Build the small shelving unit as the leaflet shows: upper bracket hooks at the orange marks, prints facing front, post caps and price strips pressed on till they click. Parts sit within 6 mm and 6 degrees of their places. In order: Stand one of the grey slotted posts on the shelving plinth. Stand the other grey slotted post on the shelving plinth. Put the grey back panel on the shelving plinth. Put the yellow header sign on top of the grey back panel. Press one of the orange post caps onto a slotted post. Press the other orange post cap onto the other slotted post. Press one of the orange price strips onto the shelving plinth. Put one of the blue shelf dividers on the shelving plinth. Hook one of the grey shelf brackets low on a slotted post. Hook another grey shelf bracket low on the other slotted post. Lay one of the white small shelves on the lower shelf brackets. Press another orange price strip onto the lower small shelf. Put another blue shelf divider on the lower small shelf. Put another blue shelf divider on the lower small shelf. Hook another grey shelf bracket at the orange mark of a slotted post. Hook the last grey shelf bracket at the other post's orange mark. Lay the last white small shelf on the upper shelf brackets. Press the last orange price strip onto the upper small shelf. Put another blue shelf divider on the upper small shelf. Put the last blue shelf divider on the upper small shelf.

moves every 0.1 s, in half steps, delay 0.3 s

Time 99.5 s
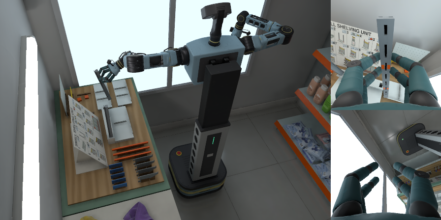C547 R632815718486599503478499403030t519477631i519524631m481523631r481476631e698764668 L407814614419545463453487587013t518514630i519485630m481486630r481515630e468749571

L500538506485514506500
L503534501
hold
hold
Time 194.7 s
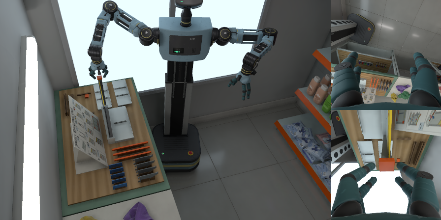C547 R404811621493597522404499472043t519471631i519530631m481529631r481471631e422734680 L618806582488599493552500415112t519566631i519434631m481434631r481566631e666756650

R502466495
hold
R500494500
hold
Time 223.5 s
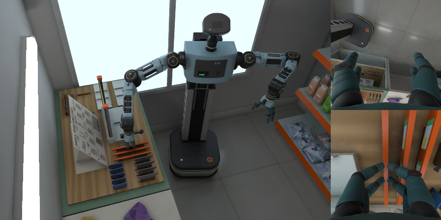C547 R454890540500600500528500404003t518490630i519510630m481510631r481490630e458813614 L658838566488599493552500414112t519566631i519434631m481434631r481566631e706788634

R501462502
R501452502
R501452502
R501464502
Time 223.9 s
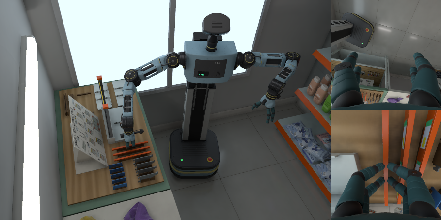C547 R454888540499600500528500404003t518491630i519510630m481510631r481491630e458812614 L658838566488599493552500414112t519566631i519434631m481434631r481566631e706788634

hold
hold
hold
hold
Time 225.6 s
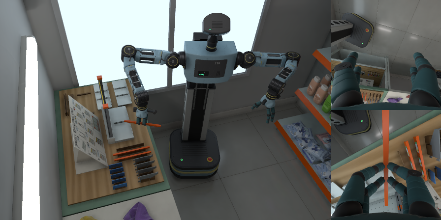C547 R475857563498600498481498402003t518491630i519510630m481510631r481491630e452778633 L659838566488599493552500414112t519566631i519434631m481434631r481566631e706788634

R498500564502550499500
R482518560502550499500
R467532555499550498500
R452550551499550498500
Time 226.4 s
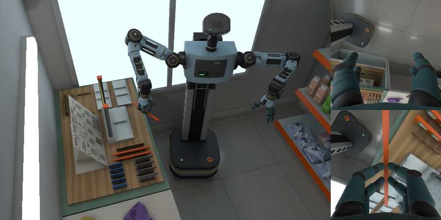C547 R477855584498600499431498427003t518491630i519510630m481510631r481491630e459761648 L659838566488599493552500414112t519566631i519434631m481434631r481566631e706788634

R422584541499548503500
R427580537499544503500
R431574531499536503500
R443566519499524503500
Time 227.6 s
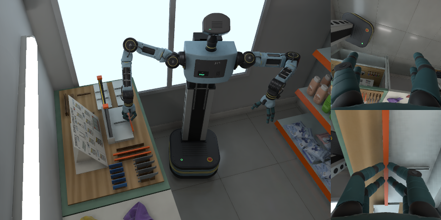C547 R449886596498600500404498472003t518491630i519510630m481510631r481491630e455769642 L658838566488599493552500414112t519566631i519434631m481434631r481566631e706788634

hold
R500498500
hold
hold
R500500500
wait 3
R497502503
R494506502
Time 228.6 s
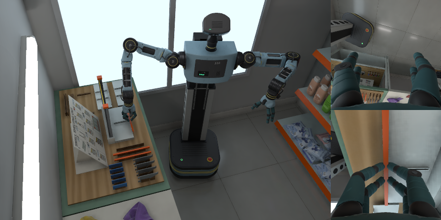C547 R449886595498600500404498472003t518491630i519510630m481510631r481491630e455770641 L658838566488599493552500414112t519566631i519434631m481434631r481566631e706788634

R494506502
hold
hold
R499500503
hold
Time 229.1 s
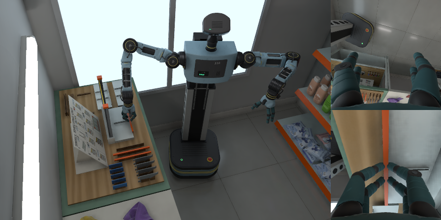C547 R449887595498600500404498472003t518491630i519510630m481510631r481491630e454770641 L659838566488599493552500414112t519566631i519434631m481434631r481566631e706788634

hold
R501504502
R501508502
R501512502
R501512502
hold
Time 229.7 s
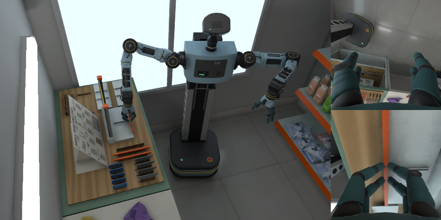C547 R448887595498600500404498472003t518491630i519510630m481510631r481491630e454771641 L659838566488599493552500414112t519566631i519434631m481434631r481566631e706788634

R501504502
Rt500525485i500462468
hold
hold
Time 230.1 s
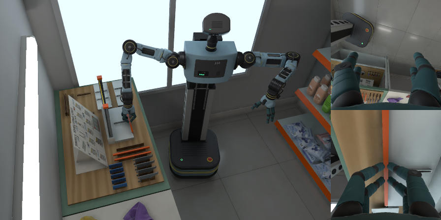C547 R448889595498600500404498472003t518491630i519510630m481510631r481491630e454772640 L659838566488599493552500414112t519566631i519434631m481434631r481566631e706788634

R501508502
R501514502
R501520502
R501524502
R501524502500500500500t500527483i500463472m500461469
hold
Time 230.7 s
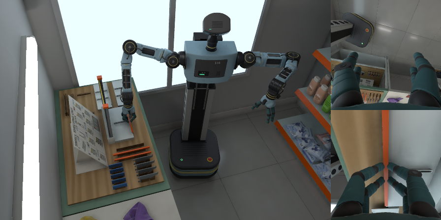C547 R448889595498600500404498472002t518491630i519510630m481510631r481491630e454772640 L659838566488599493552500414112t519566631i519434631m481434631r481566631e706788634

hold
hold
hold
R498512501
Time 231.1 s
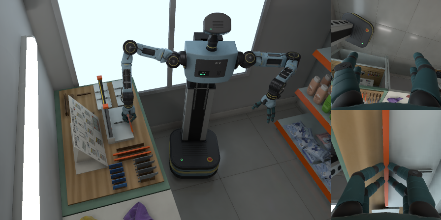C547 R448890596497600500404497472002t518491629i519510630m481510631r481491630e453773639 L659838566488599493552500414112t519566631i519434631m481434631r481566631e706788634

R498502501t500521489i500470481m500468479r500530480
Rt500507497i500489495m500488495r500511495
R498502501t500499500i500501500m500501500r500499500
Rt500497500i500503500m500503500r500497500
Rt500496500i500505500m500505500r500496500
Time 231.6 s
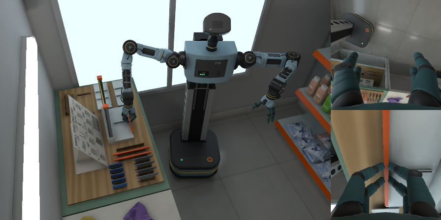C547 R448889596497600500404497472003t518491630i519510630m481510631r481491630e454773640 L659838566488599493552500414112t519566631i519434631m481434631r481566631e706788634

Rt500493500i500507500m500507500r500493500
Rt500493501r500493501
Rt500496501i500503501m500503500r500495501
R502494504
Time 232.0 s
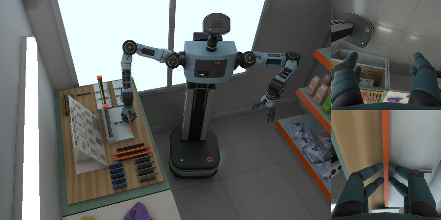C547 R448890595498600500404498472013t518486630i519515630m481515631r481486630e454772640 L659838566488599493552500414112t519566631i519434631m481434631r481566631e706788634

R503476503
R503456501
R503442501
R501444502
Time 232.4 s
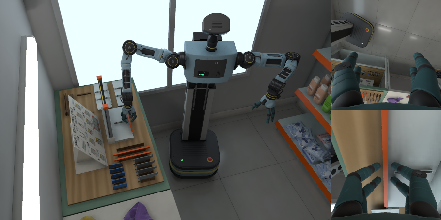C547 R448889596498600500404498472020t518482631i519519631m481519631r481482631e454772640 L659838566488599493552500414112t519566631i519434631m481434631r481566631e706788634

R501460502
hold
R501492502
hold
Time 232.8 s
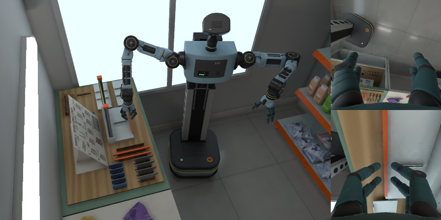C547 R448881595497600500404497472020t518482631i519519631m481518631r481482631e456767643 L659838566488599493552500414112t519566631i519434631m481434631r481566631e706788634

hold
hold
B503500497
B512499489
B525497478
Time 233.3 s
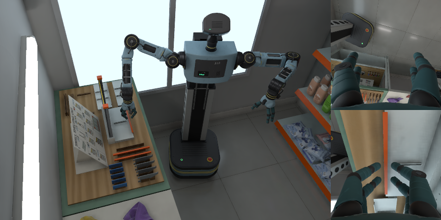C547 R448879595498600500404498472020t518482631i519519631m481518631r481482631e456765644 L658838566488599493552500414112t519566631i519434631m481434631r481566631e706788634

B537495467
B545494459
B550493455
B551493454
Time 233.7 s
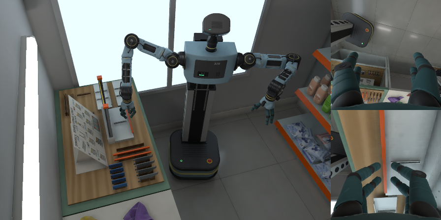C547 R446879596497600499403497475020t518482631i519519631m481518631r481482631e456765643 L655837560488599493549499413112t519566631i519434631m481434631r481566631e705788624

B548493457
Rt500499500 B542494462
B532496471
B520498482
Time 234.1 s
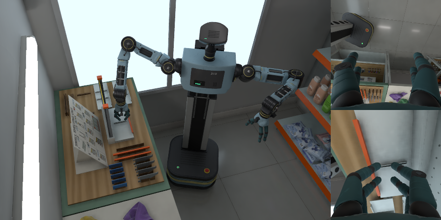C547 R437879591498600501401498488020t518482631i519519631m481518631r481482631e453765638 L639838526487599495537500407112t519566631i519434631m481434631r481566631e697788586

B508499493
hold
hold
hold
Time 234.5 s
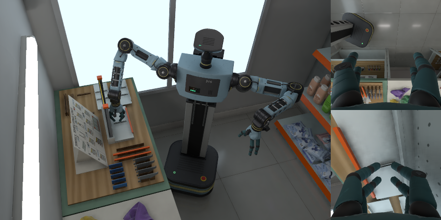C547 R429880589498600501400498497021t518481631i519519631m481518631r481482631e450765635 L625838507487599497528500404112t519566631i519434631m481434631r481566631e689787562

hold
hold
hold
hold
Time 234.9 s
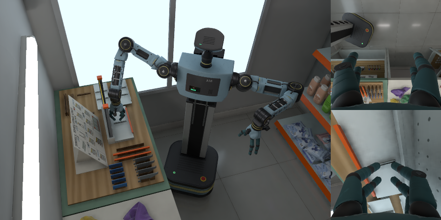C547 R430879591498600500400498498021t518481631i519519631m481518631r481482631e450765635 L625837508487599496528500404112t519566631i519434631m481434631r481566631e689788561

hold
R501502502 L502502504
R500508500e500510500 L500510500e500510500
R500514500e500514500 L500514500e500516500
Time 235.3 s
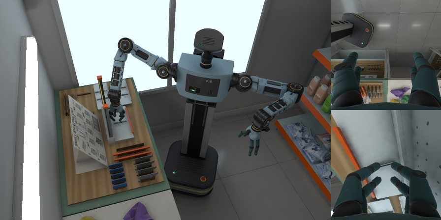C547 R430879590498600501400498497021t518481631i519519631m481518631r481482631e450765635 L625838507487599496528500404112t519566631i519434631m481434631r481566631e689788561

L501512502
hold
hold
hold
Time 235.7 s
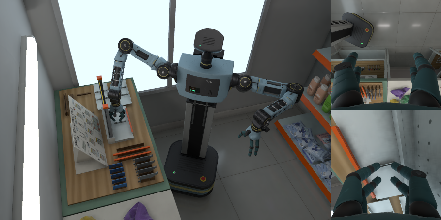C547 R429881590498600501400498497021t518481631i519519631m481518631r481482631e450767635 L625839507487599496528500404112t519566631i519434631m481434631r481566631e689789561

R515500489500492500500
R529500477500482500500
R548498458500470500500
R562498446500460500500
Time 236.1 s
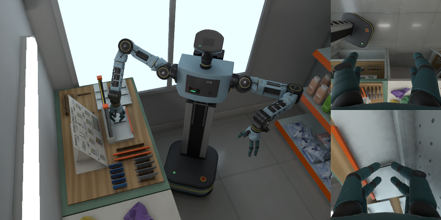C547 R430881590498600501400498497021t518481631i519519631m481518631r481482631e450767635 L625840507487599496528500404112t519566631i519434631m481434631r481566631e689790561

R571498438500454500500
R574498434500452500500
R575498432499450498500
R575498432499450498500
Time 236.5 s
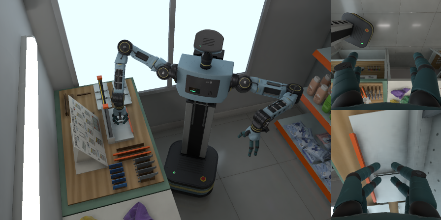C547 R437881583497600501402498480021t518481631i519519631m481518631r481482631e449769633 L625840507487599496528500404112t519566631i519434631m481434631r481566631e689790561

R575496432499450498500
R571496431500450500500
R563496428500450500500
R553498426500450500500t500501500r500501500
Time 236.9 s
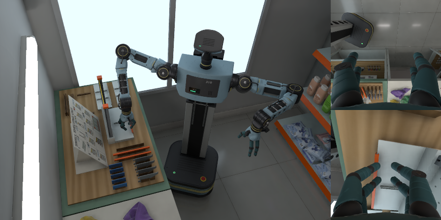C547 R450881572498600500411498454021t518481631i519519631m481518631r481482631e445774630 L625840507487599496528500404112t519566631i519434631m481434631r481566631e689790561

R541498422499450498500t500506498i500491497m500491497r500509497
R529498419499452498500t500503500i500498500m500498500r500502500
R516496413499452498500t500507498i500488496m500488496r500512496
R503496410500450500500t500498501i500502501m500502501r500499501
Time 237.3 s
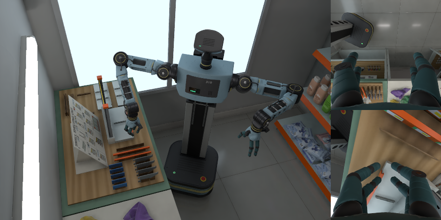C547 R460881560498600500428499430020t518481631i519518631m481518631r481482631e442786624 L625840507487599496528500404112t519566631i519434631m481434631r481566631e689790561

R489496405500450500500t500499501r500497501
R477498403500450500500
R462498399498450501500
R452498396498450501500
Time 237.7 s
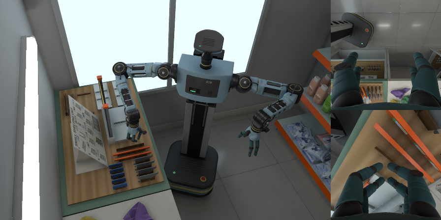C547 R462880545499600500450500413010t518486630i519512629m481512629r481489629e440800616 L625840507487599496528500404112t519566631i519434631m481434631r481566631e689790561

R445496395498450501500
R443496394498450501500e526536407
R440496393498450501500e530524401
R440496393498450501500
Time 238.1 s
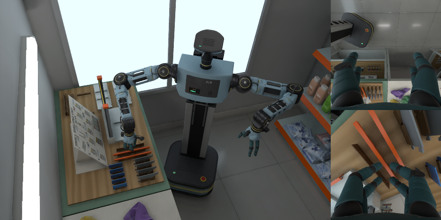C547 R456880528500600500477500403015t518484631i519516631m481516631r481484631e443812605 L625840507487599496528500404112t519566631i519434631m481434631r481566631e689790561

R441496395498452501500
R443496400499454503500
R453496418499462503500
R463496437497470503500
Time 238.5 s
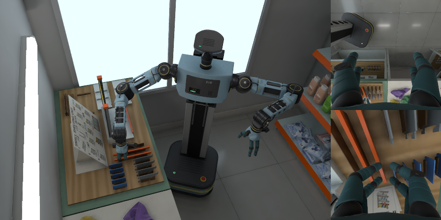C547 R446880510501600501505500400015t518484631i519516631m481516631r481484631e448817589 L625840507487599496528500404112t519566631i519434631m481434631r481566631e689790561

R476496464497482503500
hold
hold
hold
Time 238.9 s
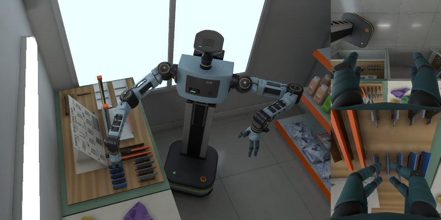C547 R439879497502600501526500403015t518484631i519516631m481516631r481484631e456817572 L625840507487599496528500404112t519566631i519434631m481434631r481566631e689790561

R498500501
hold
hold
hold
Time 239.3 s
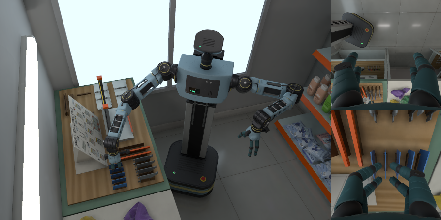C547 R438879496500600500528500404015t518484631i519516631m481516631r481484631e457816569 L625840507487599496528500404112t519566631i519434631m481434631r481566631e689789561

hold
hold
R500498504
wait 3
R502514504
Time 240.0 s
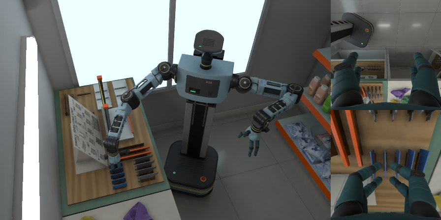C547 R438879495500600500528500404015t518484631i519516631m481516631r481484631e457816569 L625840507487599496528500404112t519566631i519434631m481434631r481566631e689790561

R502528504
R502542504
R502546504
R502546504
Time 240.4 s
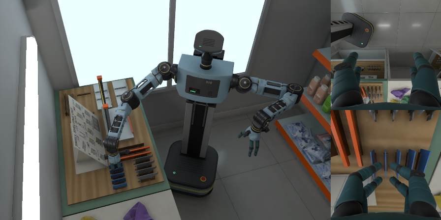C547 R438880496500600500528500404015t518484631i519516631m481516631r481484631e457816570 L625840507487599496528500404112t519566631i519434631m481434631r481566631e689790561

R502540504500498500500
hold
R501512502
hold
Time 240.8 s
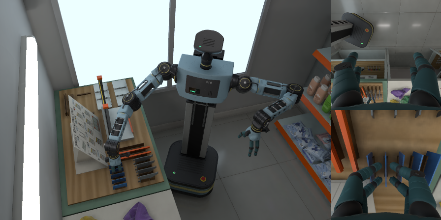C547 R438888496500600500528500404015t518484631i519516631m481516631r481484631e460818568 L625840507487599496528500404112t519566631i519434631m481434631r481566631e689790561

Rt500505500i500496500m500496500r500505500
hold
Rt500505500i500496500
Rt500505500i500496500m500496500r500505500
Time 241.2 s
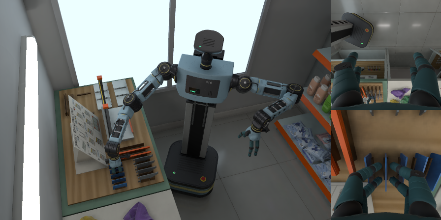C547 R438890496500600500529500404015t518484631i519516631m481516631r481484631e461819567 L625840507487599496528500404112t519566631i519434631m481434631r481566631e689789561

Rt500505500i500496500m500496500r500505500
Rt500505500i500496500m500496500
Rt500504500i500496500m500496500r500505500
Rt500500499i500501500m500498500r500504500
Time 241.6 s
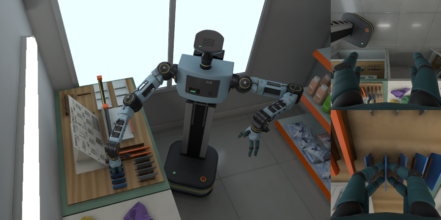C547 R438890496500600500529500404004t518491631i519511631m481511631r481490631e461819567 L625840507487599496528500404112t519566631i519434631m481434631r481566631e689790561

R502496504t500507497i500491496m500491496r500509496
R501484502t500513493i500481490m500482490r500517490
R501470502t500517491i500474485m500475485r500523485
R501456502
R501450502i500476486m500477487
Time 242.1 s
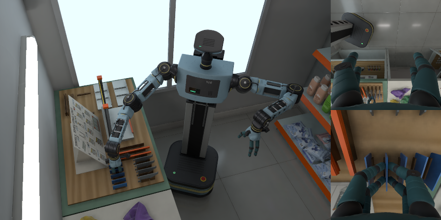C547 R438890496500600500529500404000t518493631i519510631m481509631r481493631e461819567 L625840507487599496528500404112t519566631i519434631m481434631r481566631e689790561

R500452504t500515492
R502458504r500521487
R502472504
hold
